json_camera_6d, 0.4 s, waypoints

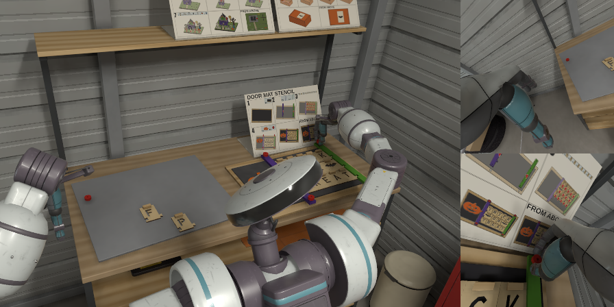R 445 -68 1996, -5 85 53, -11 -53 84, 20, tips 21 37 153, 30 80 154, 6 76 153. L -470 170 1041, -6 85 52, 65 43 -62, 119, tips 21 14 152, 30 -130 154, 6 -130 154. Base. Camera 1021, 6 -85 -53
{"right": {"position": [0.445, -0.068, 1.996], "rotation": [-0.992, 0.016, -0.122, -0.111, -0.531, 0.840], "gripper": 0.020, "thumb": [0.021, 0.037, 0.153], "index": [0.030, 0.080, 0.154], "middle": [0.006, 0.076, 0.153]}, "left": {"position": [-0.470, 0.170, 1.041], "rotation": [0.753, -0.303, 0.584, 0.655, 0.431, -0.621], "gripper": 0.119, "thumb": [0.021, 0.014, 0.152], "index": [0.030, -0.130, 0.154], "middle": [0.006, -0.130, 0.154]}, "base": [0.000, 0.000, 0.000]}

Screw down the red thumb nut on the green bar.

{"right": {"position": [0.444, -0.068, 1.997], "rotation": [-0.992, 0.016, -0.122, -0.112, -0.531, 0.840], "gripper": 0.029, "thumb": [0.021, 0.032, 0.153], "index": [0.030, 0.084, 0.154], "middle": [0.005, 0.082, 0.154]}, "left": {"position": [-0.470, 0.169, 1.041], "rotation": [0.753, -0.303, 0.584, 0.655, 0.431, -0.621], "gripper": 0.119, "thumb": [0.021, 0.014, 0.152], "index": [0.030, -0.130, 0.154], "middle": [0.006, -0.130, 0.154]}, "base": [0.000, 0.000, 0.000]}
